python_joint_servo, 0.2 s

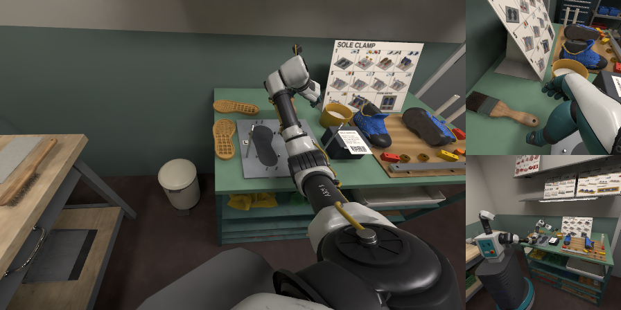R joints 48 37 72 -16 -97 107, 529 -645 100, 45 -28 -85, -52 -85 0, 80, tips 15 -1 124, 21 94 126, 4 94 126, -13 95 121, -27 94 107. Torso joints 256. Base. Head -30 45. Camera 116 -46 497, 53 -35 -77, -50 -87 5
arm.servo_j([0.831, 0.643, 1.252, -0.272, -1.688, 1.863])
arm.gripper.move(0.080)
arm.move_thumb(0.015, -0.001, 0.124)
arm.move_index(0.021, 0.094, 0.126)
arm.move_middle(0.004, 0.094, 0.126)
arm.move_ring(-0.013, 0.095, 0.121)
arm.move_little(-0.027, 0.094, 0.107)
torso.move(0.256)
base.move(0.000, 0.000, 0.000)
head.move(-0.524, 0.785)

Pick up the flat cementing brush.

arm.servo_j([0.830, 0.642, 1.251, -0.272, -1.687, 1.864])
arm.gripper.move(0.079)
arm.move_thumb(0.015, -0.003, 0.124)
arm.move_index(0.020, 0.097, 0.126)
arm.move_middle(0.004, 0.085, 0.125)
arm.move_ring(-0.013, 0.091, 0.121)
arm.move_little(-0.028, 0.095, 0.107)
head.move(-0.522, 0.784)
